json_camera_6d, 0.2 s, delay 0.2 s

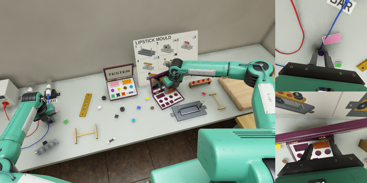R 210 -7 1093, 0 61 79, 89 -36 28, 59. L -494 167 967, 0 61 79, 89 -36 28, 23. Base. Camera 886, 0 -61 -80
{"right": {"position": [0.210, -0.007, 1.093], "rotation": [-0.455, -0.705, 0.545, 0.890, -0.360, 0.279], "gripper": 0.059}, "left": {"position": [-0.494, 0.167, 0.967], "rotation": [-0.454, -0.704, 0.547, 0.891, -0.357, 0.280], "gripper": 0.023}, "base": [0.000, 0.000, 0.000]}

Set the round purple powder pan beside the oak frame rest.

{"right": {"position": [0.218, -0.024, 1.071], "rotation": [-0.455, -0.704, 0.546, 0.890, -0.360, 0.278], "gripper": 0.043}, "left": {"position": [-0.481, 0.147, 0.946], "rotation": [-0.454, -0.704, 0.546, 0.891, -0.357, 0.280], "gripper": 0.020}, "base": [0.000, 0.000, 0.000]}
